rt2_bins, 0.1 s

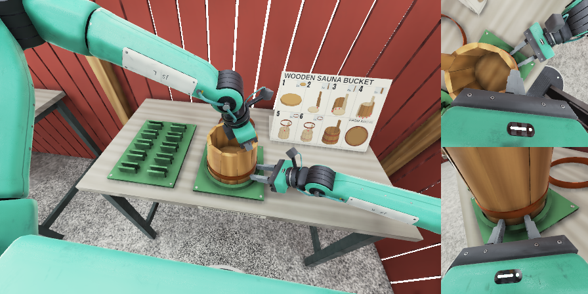R 509 -68 851, 36 80 -48, 91 -41 -1, 44. L 500 -21 996, 14 -33 -93, -92 -39 0, 0. Base. Camera 130 10 1390, 66 10 -74, 15 -99 0

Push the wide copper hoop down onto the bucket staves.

0 128 128 128 128 128 128 154 128 128 127 128 128 128 255 128 128 128
